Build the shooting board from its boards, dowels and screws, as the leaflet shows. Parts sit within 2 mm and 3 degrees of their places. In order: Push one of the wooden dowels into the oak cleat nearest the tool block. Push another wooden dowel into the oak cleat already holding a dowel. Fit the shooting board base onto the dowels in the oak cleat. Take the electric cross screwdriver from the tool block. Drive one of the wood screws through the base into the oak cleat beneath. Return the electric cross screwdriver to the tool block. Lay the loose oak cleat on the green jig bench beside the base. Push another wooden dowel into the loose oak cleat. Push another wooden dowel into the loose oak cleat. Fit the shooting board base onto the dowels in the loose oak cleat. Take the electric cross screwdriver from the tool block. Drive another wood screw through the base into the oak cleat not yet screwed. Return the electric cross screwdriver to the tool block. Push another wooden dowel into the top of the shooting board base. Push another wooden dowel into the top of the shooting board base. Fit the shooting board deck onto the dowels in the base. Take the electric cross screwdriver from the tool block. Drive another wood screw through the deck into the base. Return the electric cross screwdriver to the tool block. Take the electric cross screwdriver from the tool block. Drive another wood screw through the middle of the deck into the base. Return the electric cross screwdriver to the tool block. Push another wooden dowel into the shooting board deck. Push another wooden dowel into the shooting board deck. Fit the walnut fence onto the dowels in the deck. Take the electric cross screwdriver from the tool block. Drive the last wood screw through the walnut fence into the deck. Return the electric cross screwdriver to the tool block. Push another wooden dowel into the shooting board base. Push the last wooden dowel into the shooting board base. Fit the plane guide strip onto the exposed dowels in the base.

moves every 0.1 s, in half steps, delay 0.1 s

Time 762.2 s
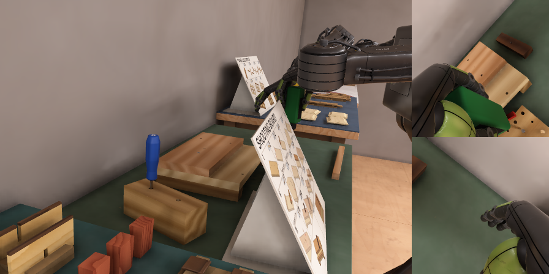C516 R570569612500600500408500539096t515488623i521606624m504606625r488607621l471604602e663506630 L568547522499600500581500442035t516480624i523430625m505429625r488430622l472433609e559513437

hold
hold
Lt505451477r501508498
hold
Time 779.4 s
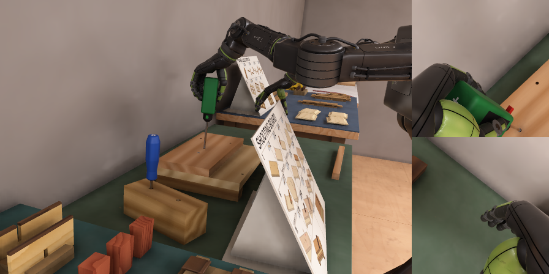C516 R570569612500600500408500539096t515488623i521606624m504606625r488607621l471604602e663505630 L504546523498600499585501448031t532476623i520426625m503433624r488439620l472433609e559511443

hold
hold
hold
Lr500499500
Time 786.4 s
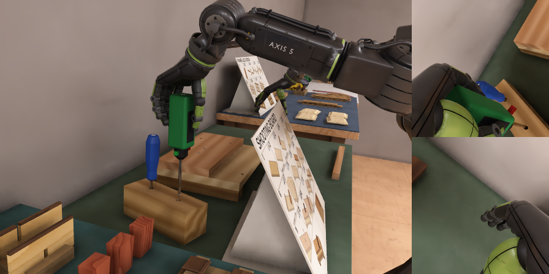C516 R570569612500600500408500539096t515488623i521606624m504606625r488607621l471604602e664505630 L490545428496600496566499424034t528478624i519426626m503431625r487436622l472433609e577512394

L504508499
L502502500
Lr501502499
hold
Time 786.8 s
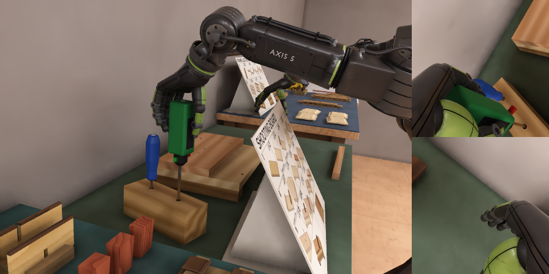C516 R570569612500600500408500539096t515488623i521606624m504606625r488607621l471604602e664505630 L490548428496600496565500424034t527478624i519426626m503431625r487435622l472433609e577514393

hold
hold
L504504499r499500500
L504512499
L502526500e502506500
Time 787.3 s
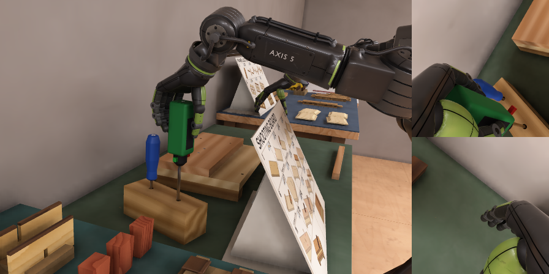C516 R570569612500600500408500539096t515488623i521606624m504606625r488607621l471604602e664505630 L490549428496600496565500424034t528478624i519426626m503431625r487435621l472433609e577515393

L502536500e502510500
L502542498e502516502
L502540500500498500500e502516502
L502530500r501501500
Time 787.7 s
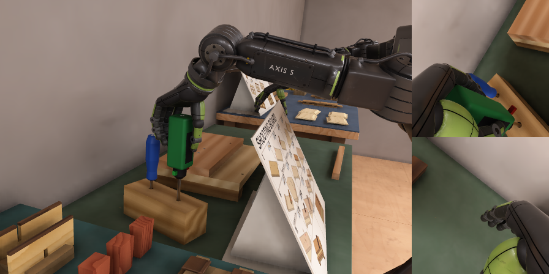C516 R570569612500600500408500539096t515488623i521606624m504606625r488607621l471604602e664505630 L490556428496600496565500424034t527478624i519426626m503431625r487435621l472433609e578517393

L504518499
L504506499
hold
L502496500
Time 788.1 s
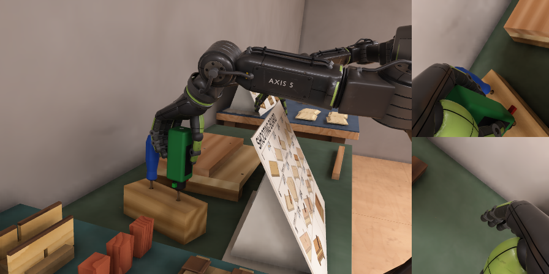C516 R570569612500600500408500539096t515488623i521606624m504606625r488607621l471604602e664506630 L490562428496600496566500424034t528478624i519426626m503431625r488435621l472433609e579519393

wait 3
Lt498487498i500509499m500504499r500501500
Lt499495499i500503499m500502499
Lt500501500i500499500m500499500r500499500l500499500
Lt500503500i500497500m500497500r500497500l500497500
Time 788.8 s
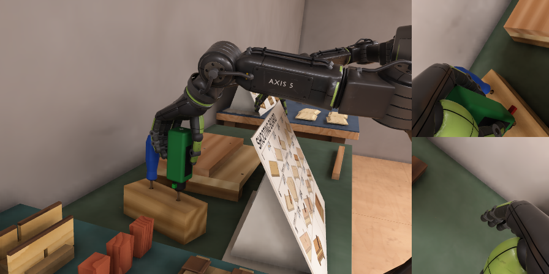C516 R570569612500600500408500539096t515488623i521606624m504606625r488607621l471604602e664506630 L490562428496600496566500424036t528479624i519426626m503430625r488435622l472433609e579519393

Lt500504500i500495500m500495500r500494500l500494500
Lt494513500i501487500m500485500r500484500l500483500
Lt491511501i501491500m501487500
Lt491507501r500487500l501490500
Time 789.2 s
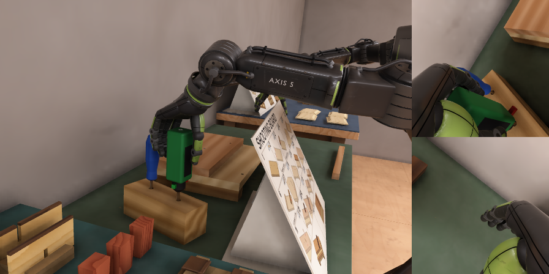C516 R570569612500600500408500539096t515488623i521606624m504606625r488607621l471604602e664506630 L490561428496600496566500424055t524488624i520416626m503420626r488423622l472420610e579519393

Lt494502500i501500500
Lt496500500l500497500
hold
hold
hold
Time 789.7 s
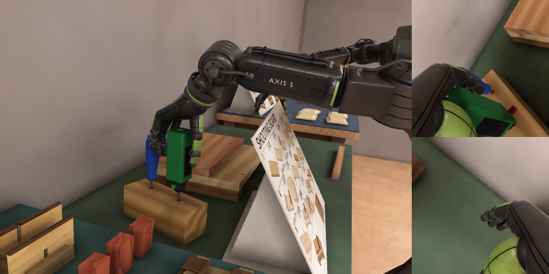C516 R570569612500600500408500539096t515488623i521606624m504606625r488607621l471604602e663506630 L490561428496600496566500424063t516492625i521414626m504415625r488414622l472412609e579519393

hold
L502496500t499505500i500495500m500495500r500494500l500495498
L502482500
L502464500l500497499
L502434500l500499500
L502414500
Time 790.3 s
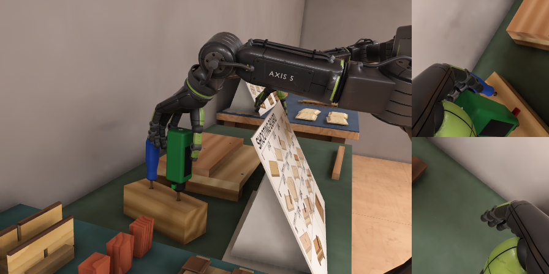C516 R570569612500600500408500539096t515488623i521606624m504606625r488607621l471604602e663506630 L490557428496600496565500424072t515496625i521409626m504410625r488409622l472408608e578517393

L502414500
L504434499
L504462499
hold
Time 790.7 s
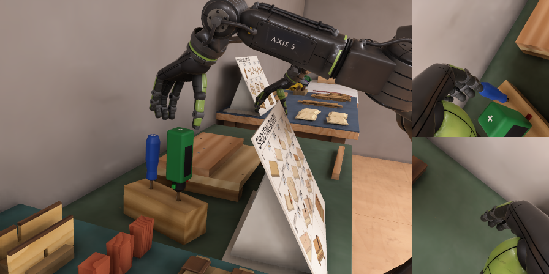C516 R570569612500600500408500539096t515488623i521606624m504606625r488607621l471604602e664506630 L490541428496600496566500424072t515497625i521409626m504410625r488409622l472407608e577511393

hold
hold
L502498500
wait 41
Ri501500500r500499500
Rm501500500r500482501l501495503
Ri502500500m502500500r500450489l503469506
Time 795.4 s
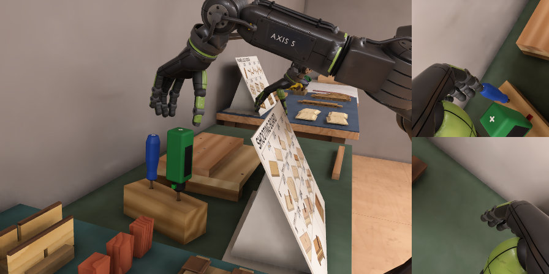C516 R570569612500600500408500539096t515488623i522605624m504606625r488601622l472603603e664506630 L490540428496600496566500424072t515497625i521409626m504410625r488409622l472407608e576511394

Ri502500500r502438460l507441489
Rr503459450l507444460
Rm501500500r502485463l503471453
Rl501495471
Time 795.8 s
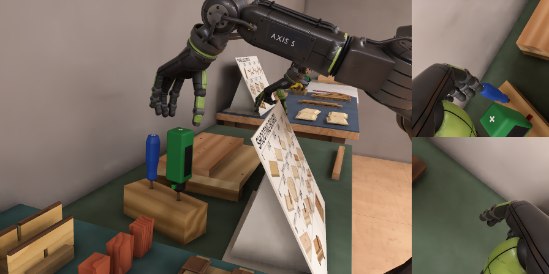C516 R570569612500600500408500539096t515488623i523605624m506606625r490541577l479538579e664506630 L490540428496600496566500424072t515497625i521409626m504410625r488409622l472407608e576511394

Rr500500496l500501490
Rr500500495l500501497
Rr500501497
Rr500500498
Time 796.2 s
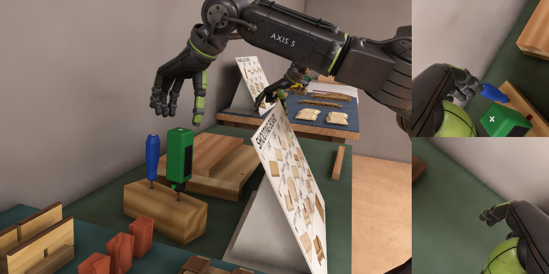C516 R570569612500600500408500539096t515488623i523605624m506606625r490540568l478539560e664506630 L490540428496600496566500424072t515497625i521409626m504410625r488409622l472407608e576511394

Rr500500499
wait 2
R502488498 L504484499
R502474498t500502501i500499501m500499500 L506464499500498500500
R505474483500496500500t500516501i500484501m500488500 L529454492500484500500
R506488458500492502500 L564462483502462500500e553486439
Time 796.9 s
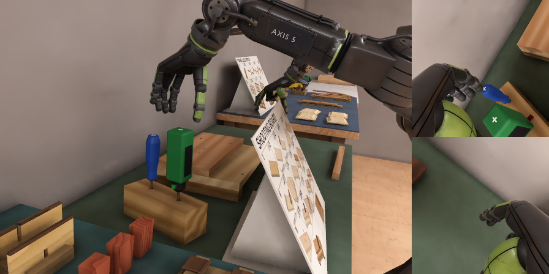C516 R570566612500600500408500539096t515488623i523605624m506606625r490540566l478539560e664505630 L490537428496600496566500425072t515497625i521409626m504410625r487409622l472407608e576509394

R508500437500488502500t501512501i500488500m500489500 L591468474504446499500e578488422
R510506425500486502500i500489500m500488500 L608470471506436497500e591482423
R509512419501484504500t500502498i500488500m500488500 L615470472506432497500e591480435
R508516417501484504500t500501498i500489500m500488500 L609472475506434497500
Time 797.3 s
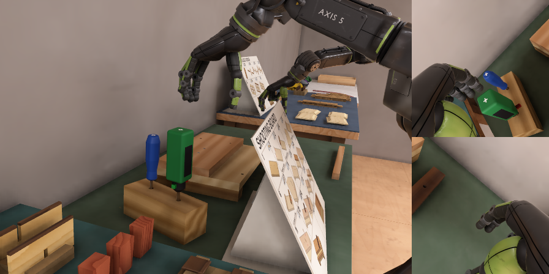C516 R571566598498600500405498530066t515505626i523584626m506588626r490540566l478539560e660506630 L511529422498600497591501459072t515497625i521409626m504410625r488409622l472407608e597505375

R508516417498484502500t500507499i500488500m500488500 L597474477506440497500
R507514419498484502500t500511500i500488500m500488500 L572480482504454497500
R508514417501484504500t500511500i500488500m500487500 L549486488502468498500
R508516417501484504500t500511500i500494500m500487500 L523492493502484498500
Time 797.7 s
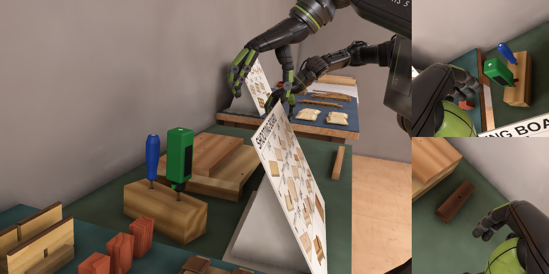C516 R573569580496600500402496519042t515513625i523568626m506572626r490540566l478539560e652510630 L529524418499600500600501497072t515497625i521409626m504410625r488409622l472407608e608503370

R508516417500484502500t500511500i500495500m500494500 L507496497
R508514417500484502500t500511500m500496500e436520486 L502498500
R510514417500484502500t500505500
R510514417501484504500t500501499i500498499m500497499r500500499l501500499
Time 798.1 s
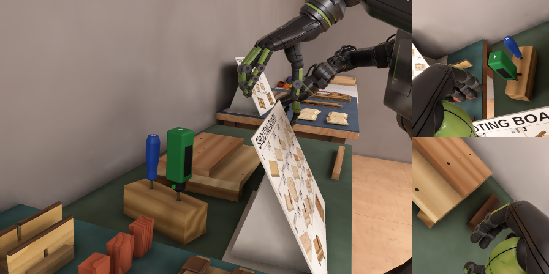C516 R574573562494600500400494507021t515526625i523562626m506563626r490540566l478539560e638515626 L531524418500600500600500502072t515497625i521409626m504410625r488409622l472407608e608502370

R510516417499482504500t500505500i500499500m500499500r499500500l501500500
R510514417499482504500t500504499m500499499r500500499
R511514418500484502500i500499500r500500498l500500499e429532459
R510514417500484502500t500501500i500500499r501500500l500499500e428532453
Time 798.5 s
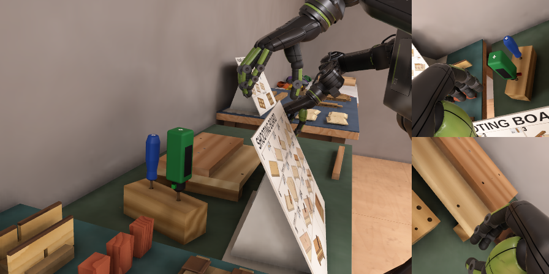C516 R576576544491600499401491494016t515530624i523561626m506561625r490540566l479539559e624523619 L531524418500600500600500502072t515497625i521409626m504410625r488409622l472407608e608503369

R507514421501484504500t499501501i500501500m500501501r500500501l500500501e435534449
R508516427500486502500
R509518439500488502500t500501500
R507520464500492502500
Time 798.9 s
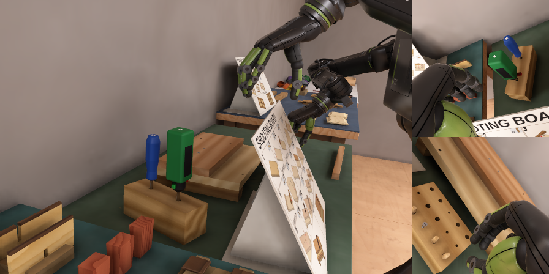C516 R578580527490599498402490483015t515531625i523562625m506562626r490540566l479539560e611530608 L531524417500600500600500502072t515497625i521409626m504410625r488409622l472407608e608503370

R506522489
R504514499
hold
hold
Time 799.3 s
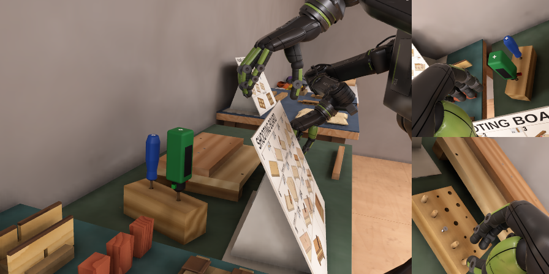C516 R578584524489599498402489481015t515532624i523562626m506562626r490540566l479539560e611533607 L531524418500600500600500502072t515497625i521409626m504410625r488409622l472407608e608503370

hold
hold
hold
R501500504
R501500506
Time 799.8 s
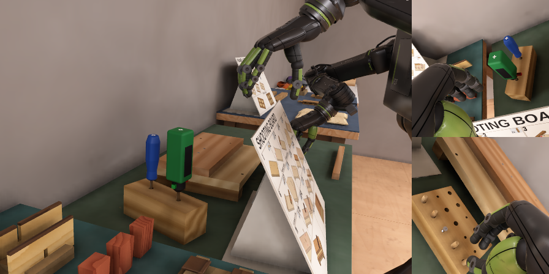C516 R578584524490599498402489481015t515532624i523562626m506562626r490540566l479539560e611533607 L531524418500600500600500502072t515497625i521409626m504410625r488409622l472407608e608503370

hold
hold
hold
R507512505498500500500
R512526508498502500500t500505500i500495500m500494500
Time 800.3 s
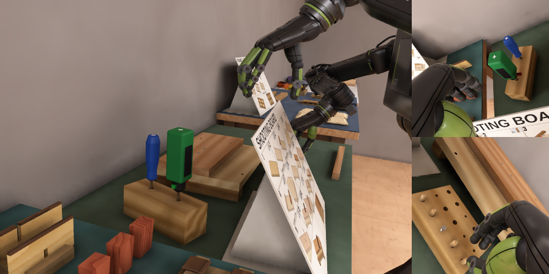C516 R578584524489599498402489481015t515532624i523562626m506562626r490540566l479539560e612533608 L531524418500600500600500502072t515497625i521409626m504410625r488409622l472407608e608503370

R509532506
R505528503t500505500i500494500m500494499e506510499
R502516502t500504500i500494500m500494499e500502498
Rt500504500i500494500m500494500
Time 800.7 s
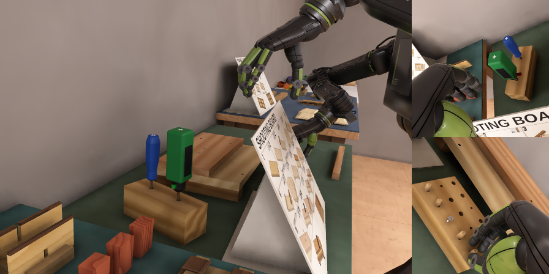C516 R579591525489599498402489482004t515537624i524556626m506555625r490540566l479539560e614535608 L531524418500600500600500502072t515497625i521409626m504410625r488409622l472407608e608503370

Rt500504500
Rt500502499i500498499m500500499r500500499l500500499
Rr500500498l500500498
hold
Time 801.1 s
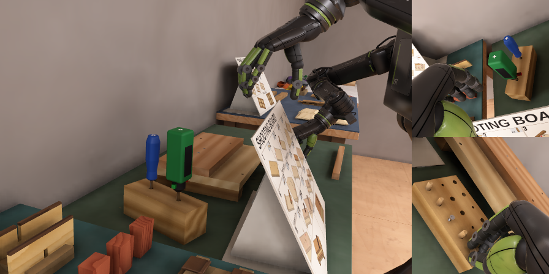C516 R579591525489599497402489482000t515538625i524553626m506552626r490540566l479539560e614535608 L531524417500600500600500502072t515497625i521409626m504410625r488409622l472407608e608503370

Rt500503499i499497499m500499500r500501498l501500498
hold
R502498502
R502490502
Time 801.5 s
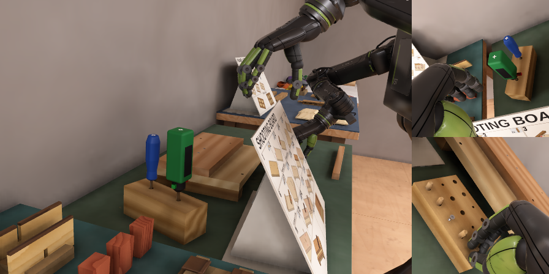C516 R579591525490599498402489482000t515538624i524553626m506553625r490541563l479539557e614535608 L531524417500600500600500502072t515497625i521409626m504410625r488409622l472407608e608503370

R502478502
R502468502
R497462505
R475448519
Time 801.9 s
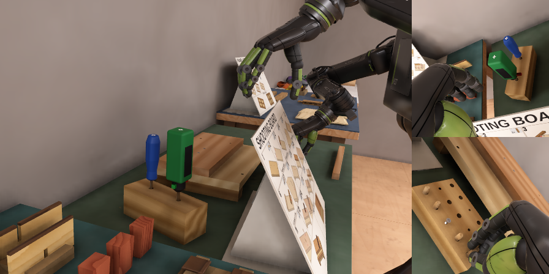C516 R579587525489599498402489482000t515538624i524552626m506552625r490541563l479539557e613534608 L531524418500600500600500502072t515497625i521409626m504410625r488409622l472407608e608503370

R447434531e496440523
R419438534498500502500e496436521
R403448533e492444512
R394452533
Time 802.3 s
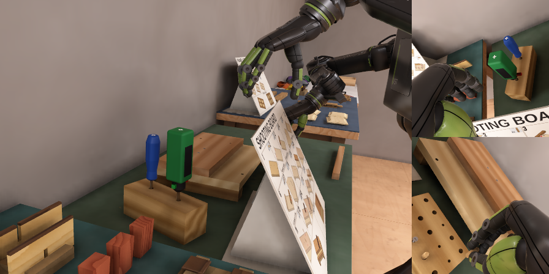C516 R568575530489599498402489482000t515538624i524552626m506552625r490541563l479539557e613523612 L531524418500600500600500502072t515497625i521409626m504410625r488408622l472407608e608503370

R394454533500500502500
R394458533
R390468534e477476486
R390486534498500502500e471480479
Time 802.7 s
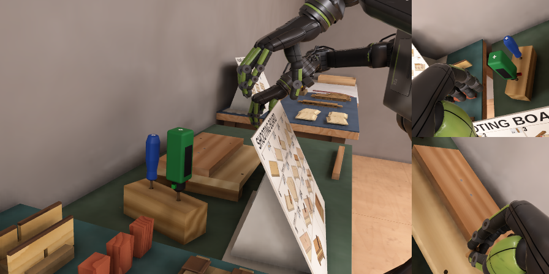C516 R545566537488599498402488482000t515538624i524552626m506552625r490541563l479539557e610515612 L531524418500600500600500502072t515497625i521409626m504410625r488408622l472407608e608503369

R389502536499500504500
R391510536
R388510534
R398510530
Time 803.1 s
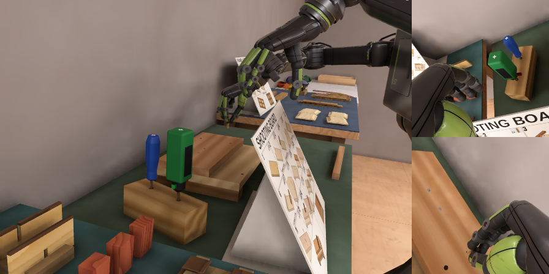C516 R517566545487599497403487482000t514538624i524552626m506552625r490541563l479539557e601513604 L531524418500600500600500502072t515497625i521409626m504410625r488409622l472407608e608503369

R414514527501502504500e463504454
R449524518
R482530510
R501524504
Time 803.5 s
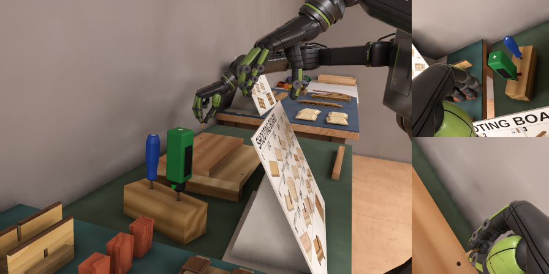C516 R501570549486599497403486482000t514538624i524552626m506552625r490541563l479539557e595515597 L530524417500600500600500502072t515497625i521409626m504410625r488409622l472407608e608503369

hold
hold
hold
R502500500
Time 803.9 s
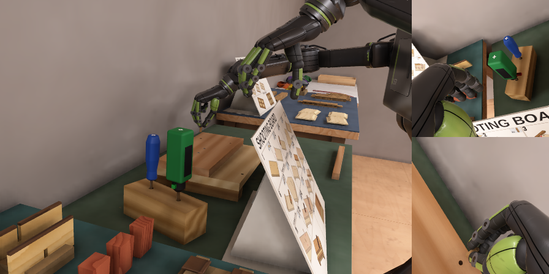C516 R501572549486599497403486482000t514538624i524552626m506552625r490541563l479539557e596516597 L531524418500600500600500502072t515497625i521409626m504410625r488409622l472407608e608503369

hold
R505502503
R509508504
R509516504
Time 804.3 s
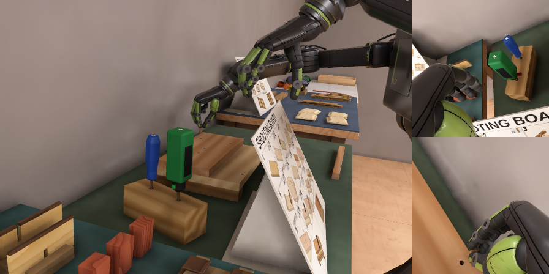C516 R501573549486599497403486482000t514538624i524552626m506552625r490541563l479539557e596516597 L531524418500600500600500502072t515497625i521409626m504410625r488409622l472407608e608503369

R509520502
R505518503
R501512504
R499506504
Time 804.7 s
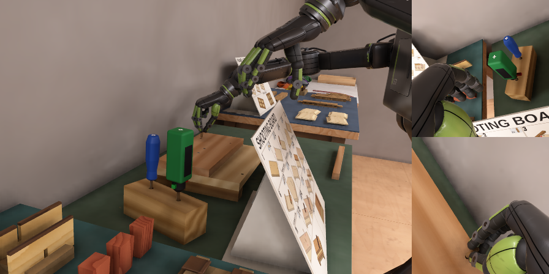C516 R502577550486599497403486483000t514538624i524552626m506552625r490541563l479539557e596518597 L531524418500600500600500502072t515497625i521409626m504410625r488409622l472407608e608503369

R499504504
R501504504
R502502502
R504502499
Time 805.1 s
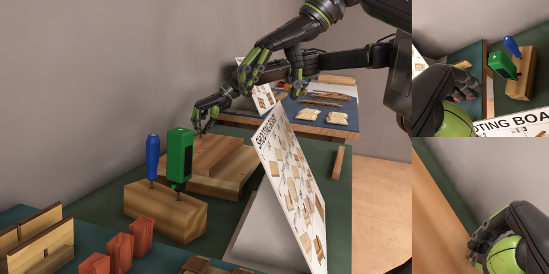C516 R502578550486599497403486482000t514538624i524552626m506552625r490541563l479539557e596519597 L531524418500600500600500502072t515497625i521409626m504410625r488409622l472407608e608503369

R504502499
R504502499
hold
R504498499
R504494499
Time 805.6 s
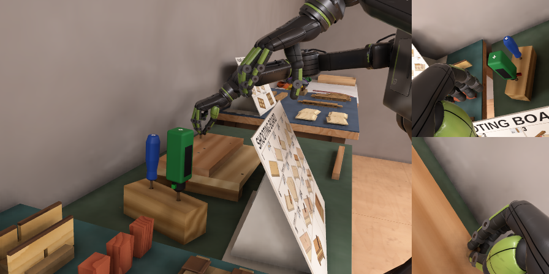C516 R502579550486599497403485483000t514538624i524552625m506553625r490541563l479539557e596519597 L531524418500600500600500502072t515497625i521409626m504410625r488409622l472407608e608503369

R504492499
hold
hold
R504496499i500499500
R504498499t501500500i500501500m500501499
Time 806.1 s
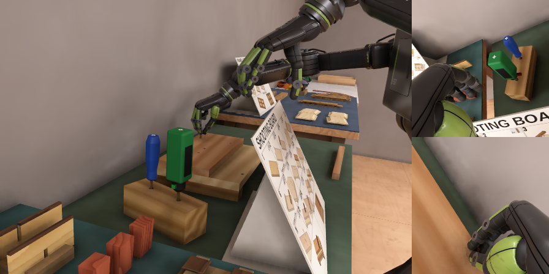C516 R502579550486599497403486483000t514539624i524552626m506553626r490541563l479539557e596519597 L531524418500600500600500502072t515497625i521409626m504410625r488409622l472407608e608503369

R502490500t501496500i500506500m500505499r500500502l500500502
R502482500t500494500i500509500m500508500
R498470498500498498500t500494500i500508500r500500502
R492470502500500492500r500499501l500500501
R478478502503500485500m500501500
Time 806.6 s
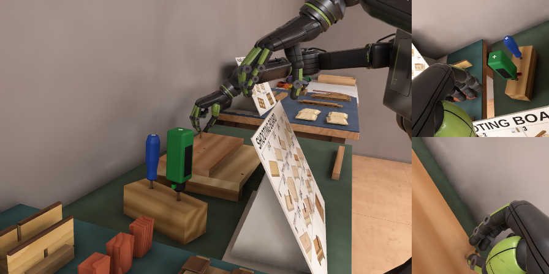C516 R502575550487599497403487482013t515533624i524561625m506561626r490541565l479539559e595516596 L531524417500600500600500502072t515497625i521409626m504410625r488409622l472407608e608503369

R470492502504500479500
R479500498503500483500
R494506499
R502510502
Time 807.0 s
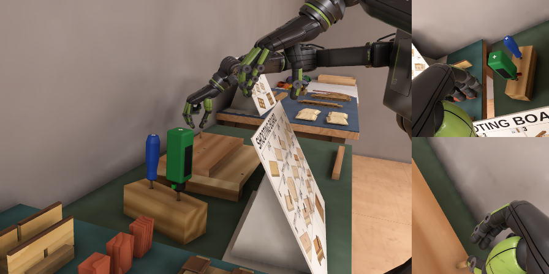C516 R497574549500600499402500482014t515532624i524562626m506562625r490540566l479539560e590515588 L530524417500600500600500502072t515497625i521409626m504410625r488409622l472407608e608503369

R505512505500500500500e497500494
R505514503
R505518503
R505526503
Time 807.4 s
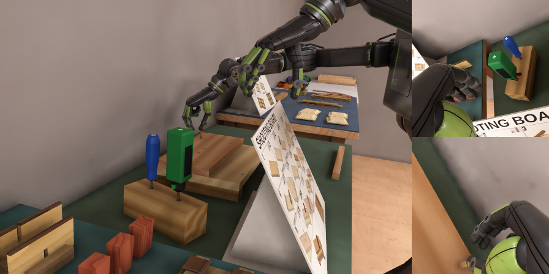C516 R497576550500600499402500482014t516532624i524562626m506562625r490540566l479539560e589515587 L531523418500600500600500502072t515497625i521409626m504410625r488409622l472407608e608503369

R505530503t499499501
R505536503502500498500
R505542505
R505544505t500498501
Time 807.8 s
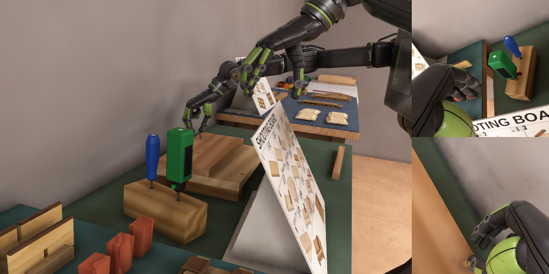C516 R497578549500600499402500482013t515533624i524562626m506562625r490540566l479539560e589516586 L531523417500600500600500502072t515497625i521409626m504410625r488408622l472407608e608503370

R505544507
R505544507t501497502
hold
Rt501496502
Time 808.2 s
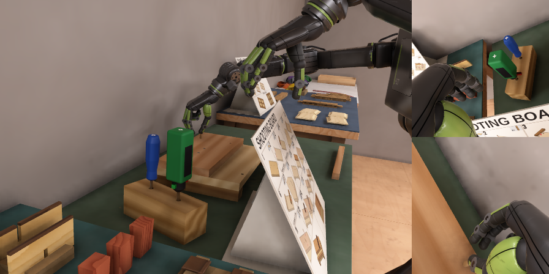C516 R498579549500600499402500482013t514534624i524562626m506562625r490540566l479539560e589517586 L532523417500600500600500502072t515497625i521409626m504410625r488409622l472407608e608503370

hold
R505538507t501495502
R505522505
R510500500500500500500t502494502
R536482487498500502500t502493501
R568466473499498506500t501495500
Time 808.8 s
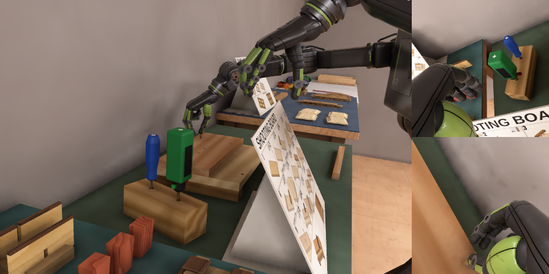C516 R498579549501600500402501482013t515533625i524562626m506562625r490540566l479539560e589516587 L531524417500600500600500502072t515497625i521409626m504410625r488409622l472407608e608503370

R599470463499498506500t499501499e537478562
R614490457499500506500t499503499
R616504457499500504500
R612510458498500502500
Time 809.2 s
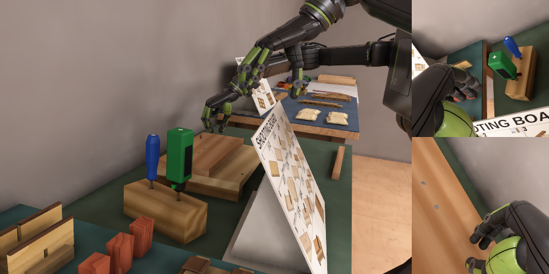C516 R519574541496600499402496481016t515531625i524562626m506562625r490540566l479539560e599514602 L531523418500600500600500502072t515497625i521409626m504410625r488409622l472407608e609503369

R612510456498500502500e525516524
R614510456499500504500e522518518
R616510457499500504500e519522515
R616508457498500502500e511526502
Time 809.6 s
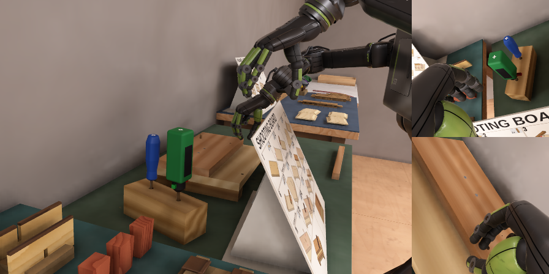C516 R543577531493600499402493481015t515531625i524562626m506562625r490540566l479539560e605518607 L530524418500600500600500502072t515497625i521409626m504410625r488408622l472407608e608503369

R614508457498500502500e505530495
R612508458501500504500e497534486
R603508462501500504500
R589510466
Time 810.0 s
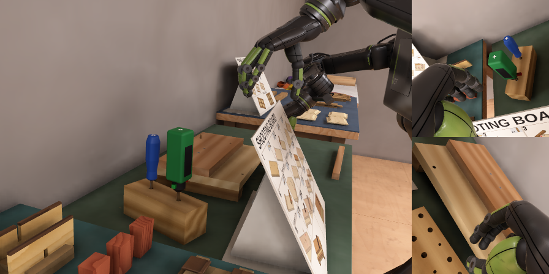C516 R565578524490600498402490481015t515532625i524562626m506562625r490540566l479539560e605524606 L531524418500600500600500502072t515497625i521409626m504410625r488409622l472407608e608503369

R559520478
R527526491500500500500
R510520498
hold
